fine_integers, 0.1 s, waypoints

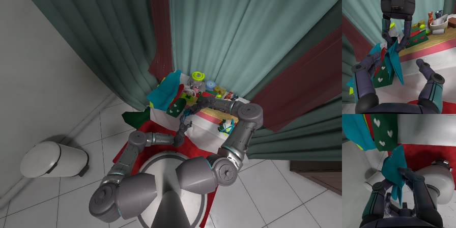R 378 -233 146, 22 44 -87, -62 -63 -47, 0, tips 0 -3 97, 8 3 97, -8 4 98. L 329 -200 150, 76 -62 -19, -62 -62 -47, 57, tips 0 34 96, 8 -34 96, -8 -34 97. Camera 43 -16 824, 46 -12 -88, -25 -97 0
37793,-23309,14616,-24553,9516,-640,0,0,-314,9673,760,268,9745,-760,438,9802,32930,-20011,15028,19379,-13025,19253,5682,0,3430,9566,760,-3393,9633,-760,-3370,9652

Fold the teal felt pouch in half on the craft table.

37777,-23209,14586,-24552,9519,-641,0,0,3025,5887,760,-2681,7270,-760,-2753,7188,31260,-18633,15411,19385,-13016,19253,5694,0,3407,9564,760,-3435,9616,-760,-3340,9654
